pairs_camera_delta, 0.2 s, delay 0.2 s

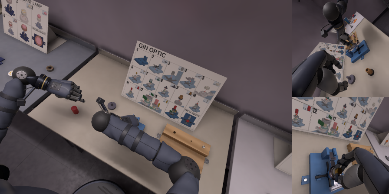R -85 149 711, -11 56 82, 89 -31 34, 11, tips 15 33 124, 24 58 125, 6 59 125, -10 43 56, -22 42 51. L -318 16 697, 36 40 84, -91 -8 42, 22, tips 15 -21 124, 15 -73 125, 7 -43 74, -10 -40 66, -22 -39 59. Camera 1647, 12 -56 -82

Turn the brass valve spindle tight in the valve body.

R: position x=+0 y=+0 z=+0 rotation rx=+0.8 ry=-3.7 rz=-5.4 grip=+9 thumb thumb_x=+0 thumb_y=-4 thumb_z=+0 index index_x=+0 index_y=+4 index_z=+0 middle middle_x=+0 middle_y=+5 middle_z=+0 ring ring_x=+0 ring_y=-1 ring_z=+0 little little_x=+0 little_y=+0 little_z=-1 | L: position x=+0 y=+0 z=+0 grip=-1 thumb thumb_x=+0 thumb_y=-1 thumb_z=+0 index index_x=+0 index_y=+0 index_z=+0 middle middle_x=+0 middle_y=+0 middle_z=-1 ring ring_x=+0 ring_y=+0 ring_z=+0 little little_x=+0 little_y=+0 little_z=+0
